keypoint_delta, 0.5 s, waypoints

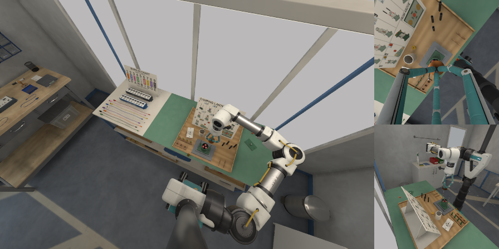R 179 866 344, 0 100 0, -34 0 -94, 5, tips 0 -9 199, 8 5 199, -7 4 199. Base. Camera 1137, 0 88 48, 100 0 0

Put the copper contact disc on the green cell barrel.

R470604503499500494500500505t500507498i490494496m510494496 B500500500
